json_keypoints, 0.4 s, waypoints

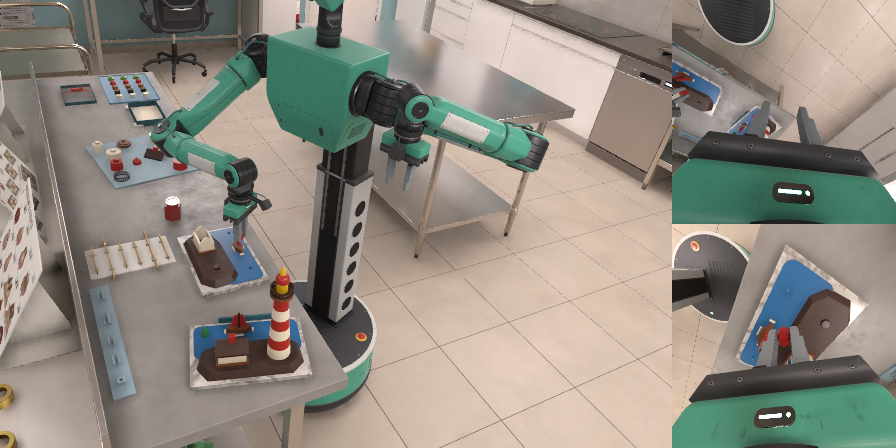R 459 53 116, 1 0 -100, 97 26 1, 19. L 306 451 410, 0 -2 -100, 1 100 -2, 40. Base. Camera 1384 1017 1085, -68 -47 -56, -62 78 10
{"right": {"points": [457.9, 53.0, 235.7, 439.8, 47.9, 115.5, 477.3, 58.1, 115.8]}, "left": {"points": [306.7, 453.8, 530.1, 306.6, 481.4, 409.5, 306.0, 421.5, 410.7]}, "base": [0.0, 0.0, 0.000]}

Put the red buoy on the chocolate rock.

{"right": {"points": [458.7, 107.2, 186.5, 450.2, 105.8, 66.4, 469.6, 110.9, 66.6]}, "left": {"points": [306.5, 453.7, 530.2, 306.4, 481.4, 409.7, 305.8, 421.5, 410.8]}, "base": [-0.1, -0.2, 0.000]}
